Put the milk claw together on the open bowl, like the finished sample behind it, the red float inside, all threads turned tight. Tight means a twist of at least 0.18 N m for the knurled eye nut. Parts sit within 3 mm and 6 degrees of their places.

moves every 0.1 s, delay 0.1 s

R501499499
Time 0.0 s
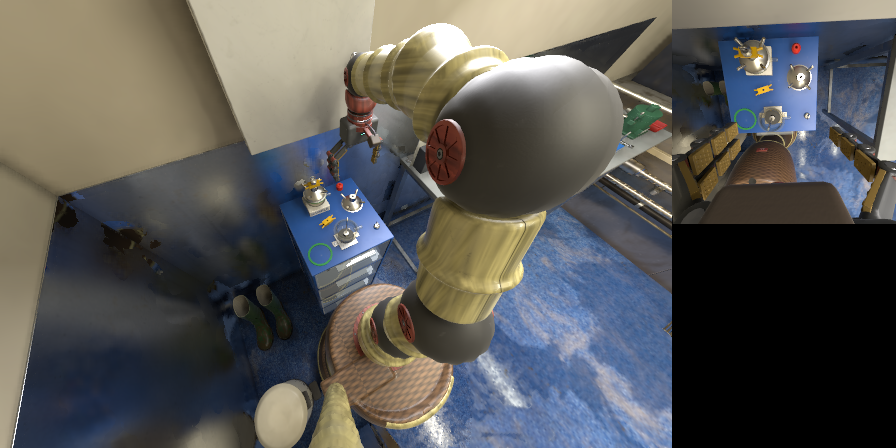C558 R514628381500600500589500545132e532525283

R501507502
R501521506501500501496
R499538513503499502500
R498550518506498504469
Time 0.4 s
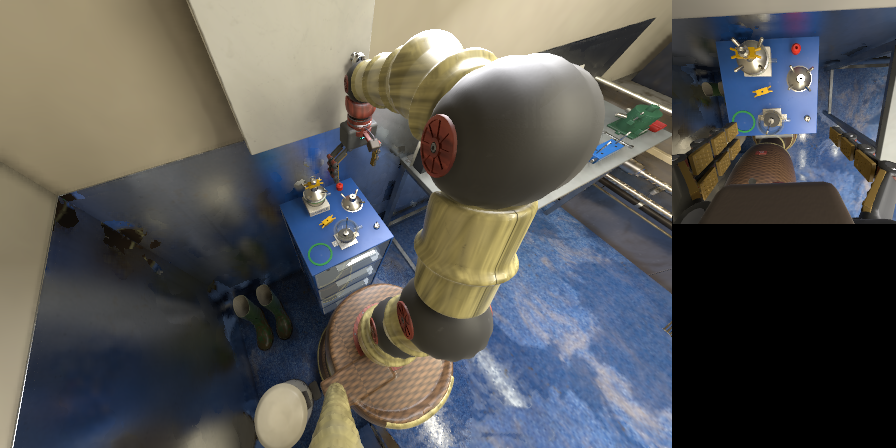C558 R514634383499600500589500545131e532526286

R496555523509498506500
R494555527512498507460
R492552531514497507460
R490550534515496508460
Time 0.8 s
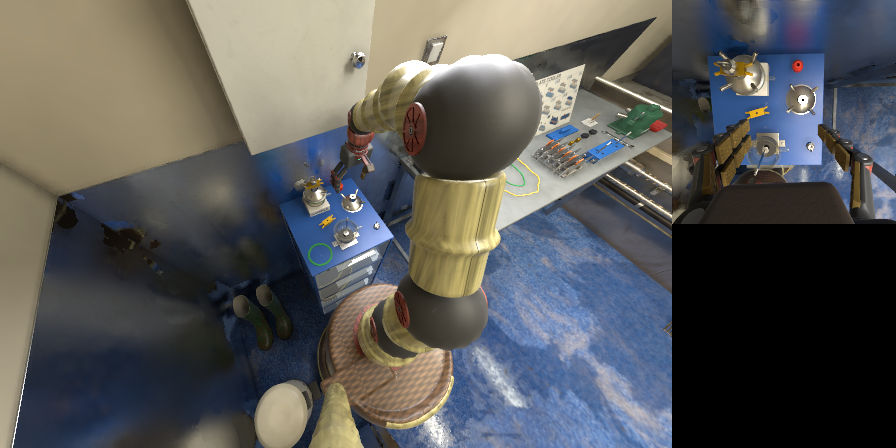C558 R512657394491599513588502548100e531530297

R489547538515497508460
R490544542514497508461
R491541546513497507500
R493539548512498506500
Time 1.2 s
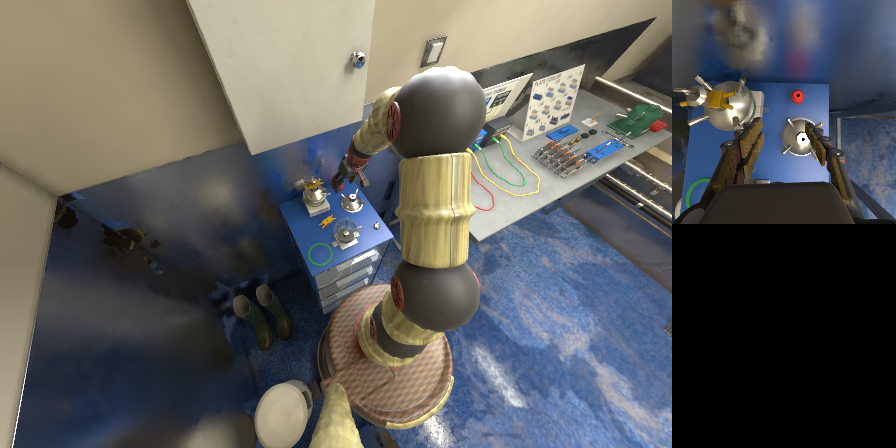C558 R507678411479593530585502553064e530539312

R495534543510499504500
R498527535
R500516522
R500505510
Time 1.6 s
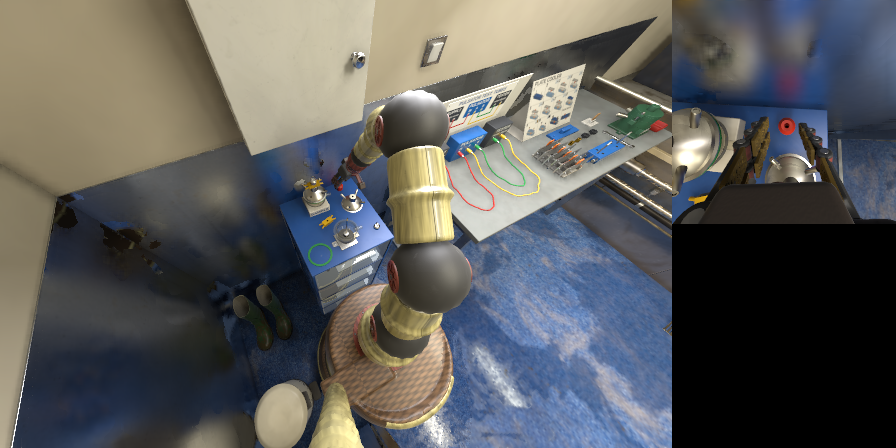C558 R505692427475589538584500554048e530553327

hold
hold
hold
hold
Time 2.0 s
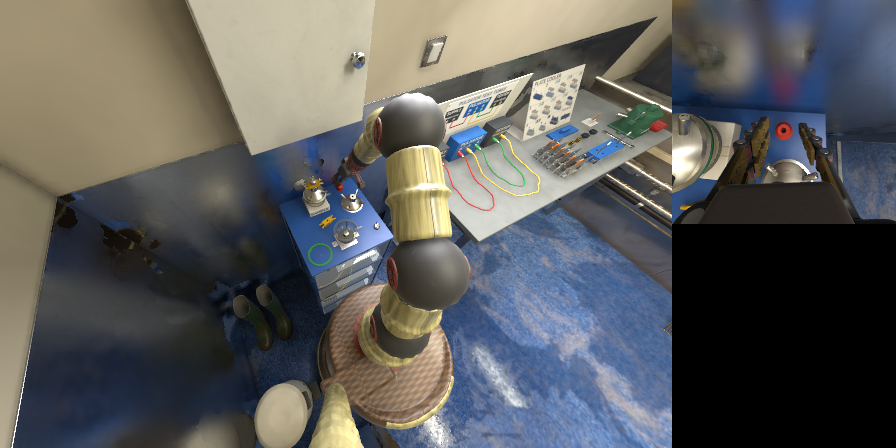C558 R505693429475589539584500554048e530555329

hold
R499498498
R500497498
hold
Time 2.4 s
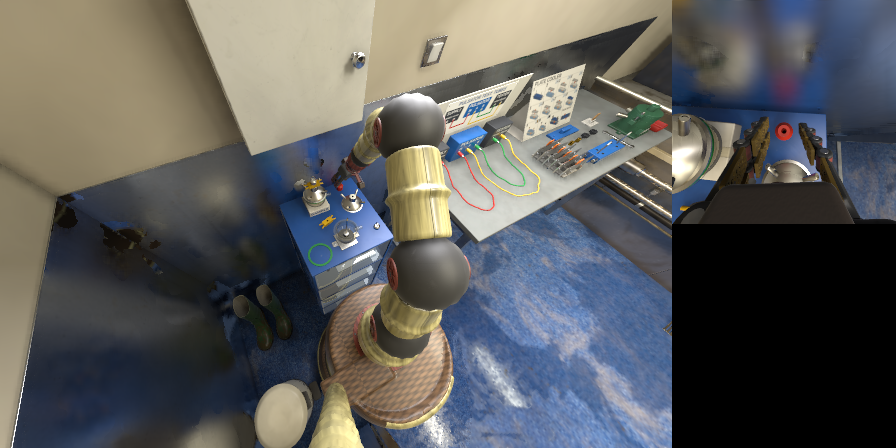C558 R505693428475589539584500554048e530555329

R500498499
hold
R500501499
R500509499501499501500
R499517499
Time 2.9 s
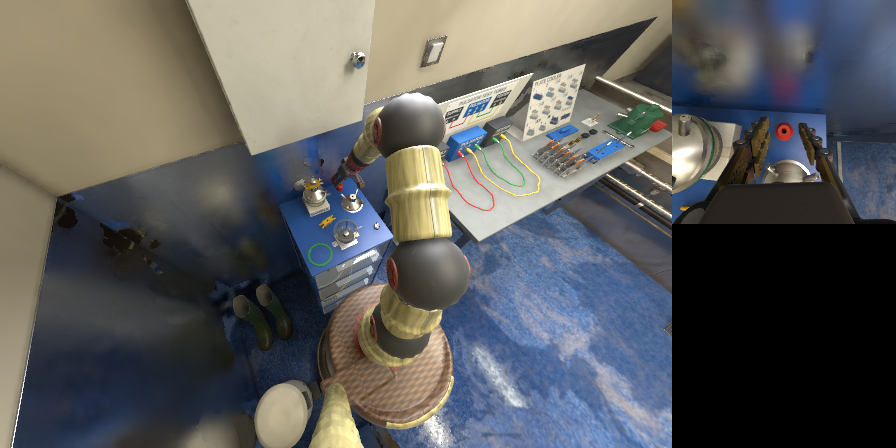C558 R505693429475588539584500554048e530555329

R499517499
R500513499500500500481
R500507499
R500503498
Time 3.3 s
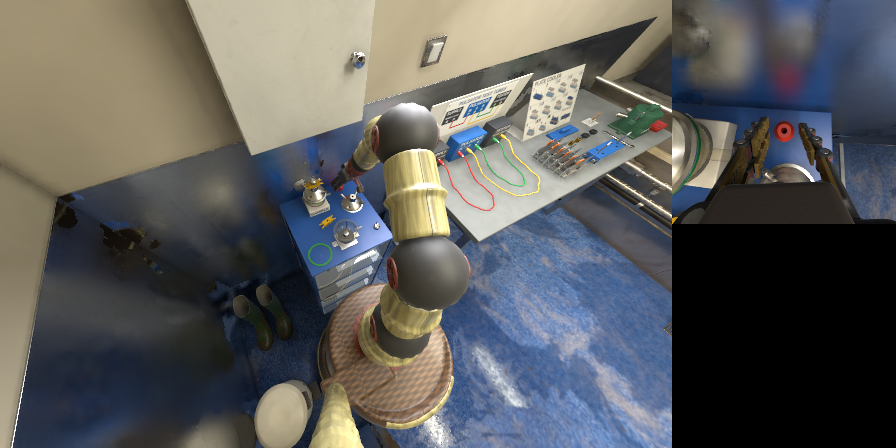C558 R505700429474588539584501555048e530560331

R500499499
hold
hold
hold
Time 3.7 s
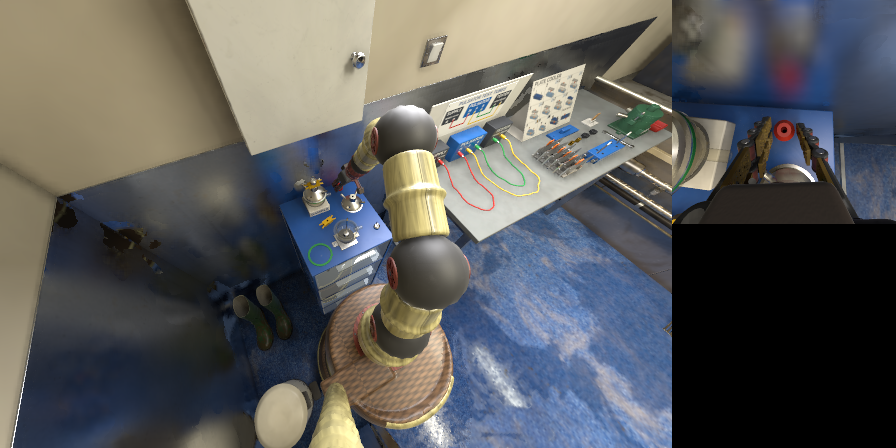C558 R505701429474588539584501555036e530561332

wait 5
R500498498
hold
hold
R500497498
R499486493
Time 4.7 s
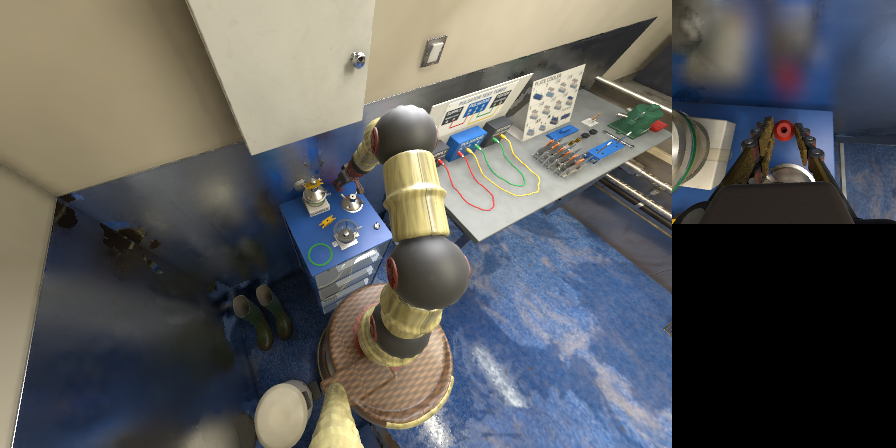C558 R505701429474588539584501555033e530561331

R499473487500498499500
R499461476499492498500
R499457466498486497500
R501455461497481497500
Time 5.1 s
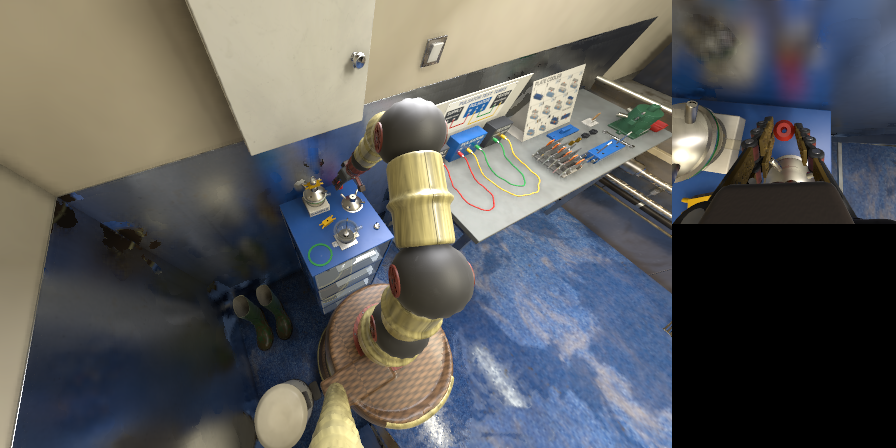C558 R505692423473588538581500559033e530554324

R503456459497477496500
R505458459496474497500
R506459458496472498500
R506459457497471499500
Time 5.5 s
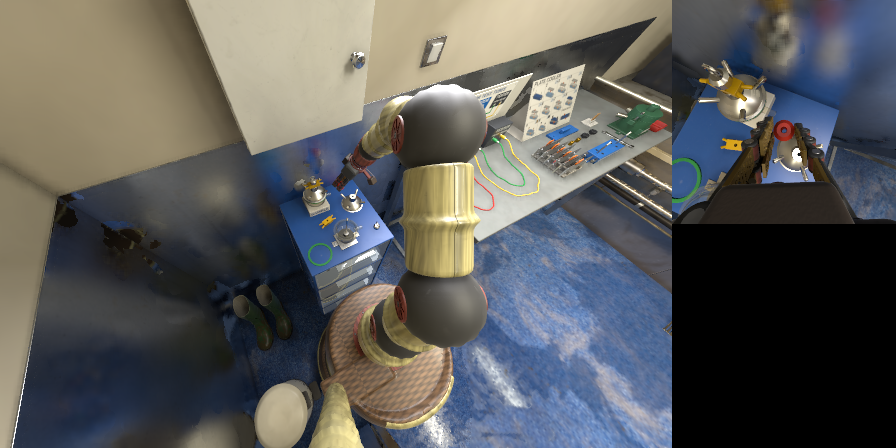C558 R505673408467591526559498581033e533542310

R507460456498470500500
R508461454498470501500
R508463453499471502500
R508466451499474503500
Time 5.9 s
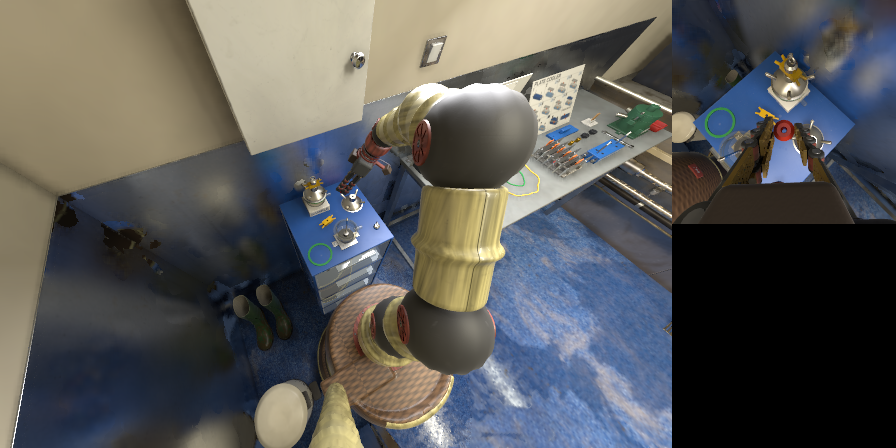C558 R508657390460591509521500598033e536535296

R508471449499476504500
R507486448499479504500
R506503452499484503500
R503518468499491502500
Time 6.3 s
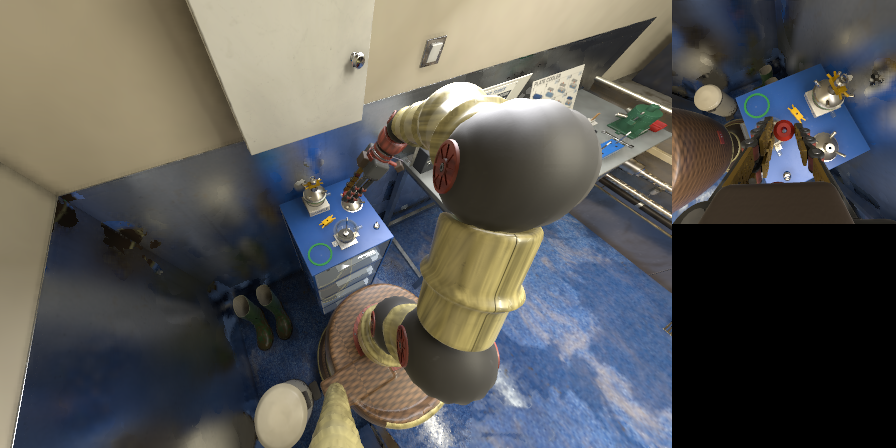C558 R511646370455589495487499599033e536532283

R501524485499496501500
R501518496
R501509499
hold
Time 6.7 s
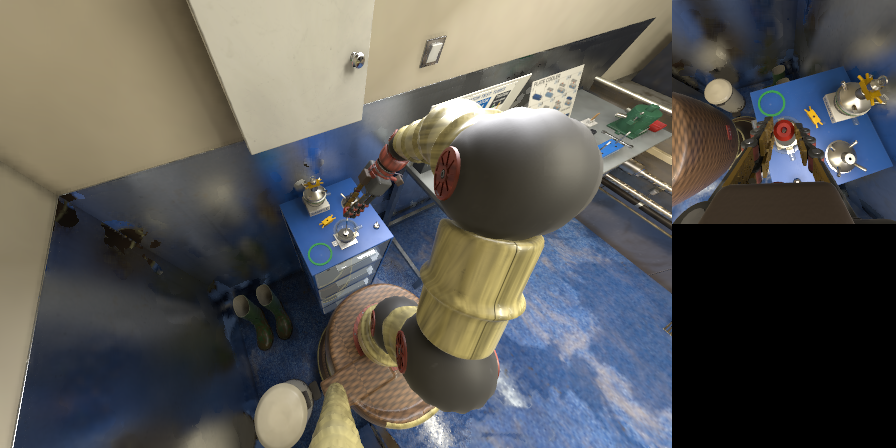C558 R512654362454588490479500598033e537533283

hold
hold
hold
hold
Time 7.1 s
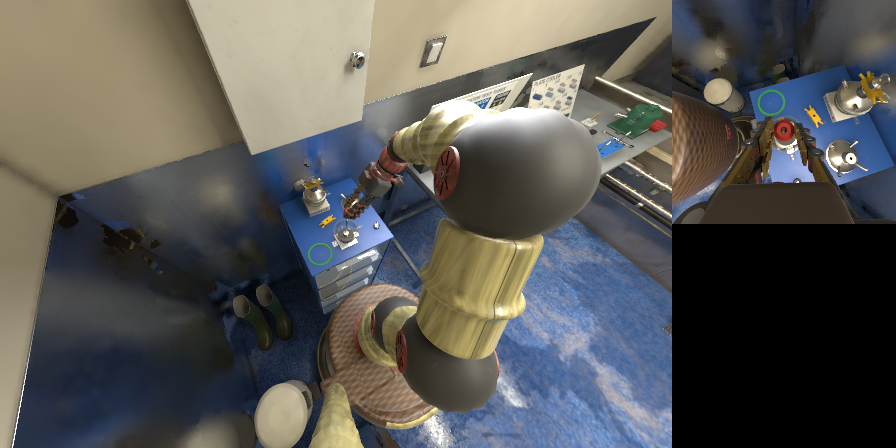C558 R512655361454588490479500598033e537533283

hold
hold
hold
R501499499
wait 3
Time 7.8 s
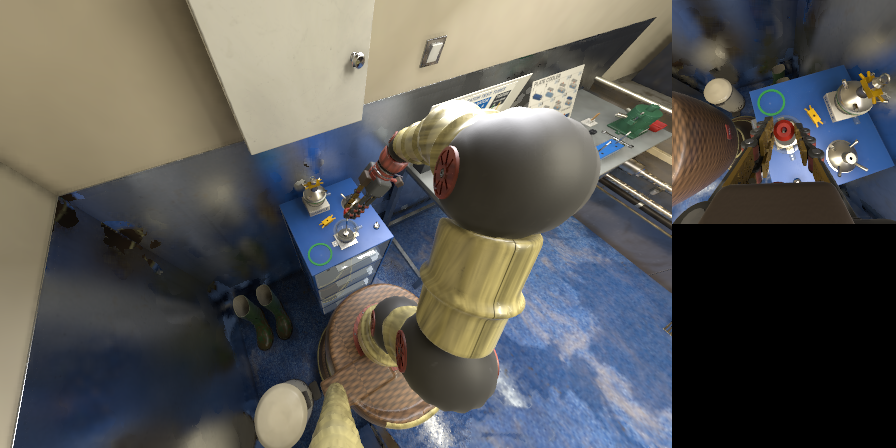C558 R512655361454588490479500598033e537533283

R500503499
R499510500
R499518500
R499524501
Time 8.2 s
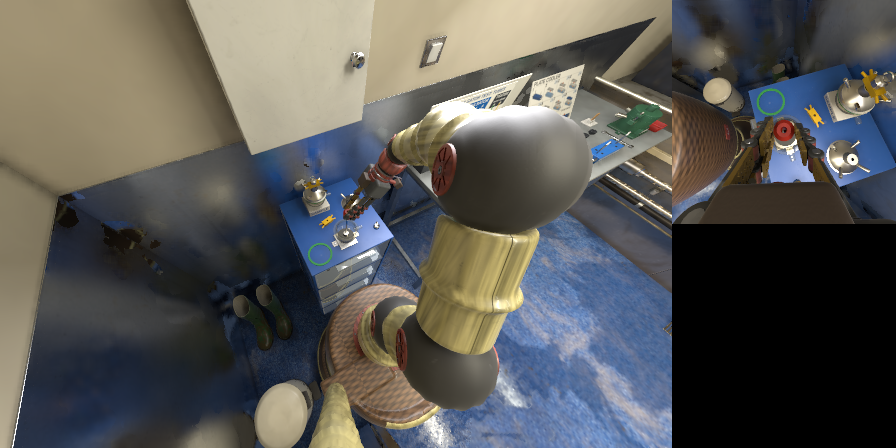C558 R511658362454588490479500598033e537534285

R500534500
R501541500
R501541499
R501534499
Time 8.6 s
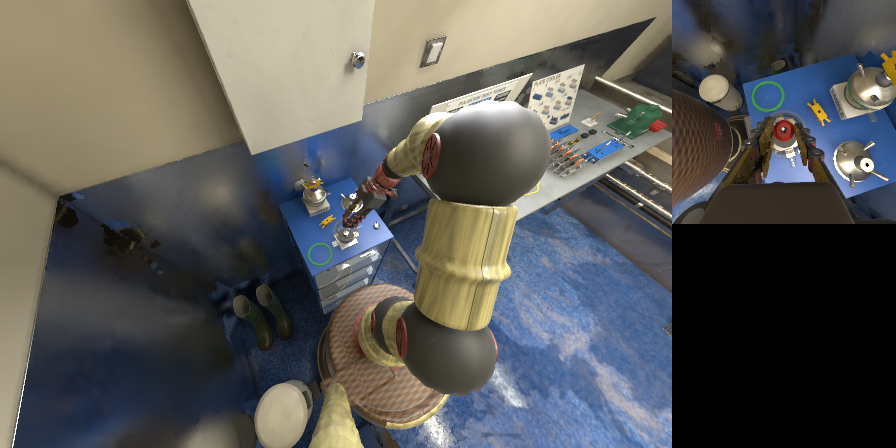C558 R511674362454588490479500598033e538538294

R500524499
R500516499501500500510
R500509499501500500504
R500504499
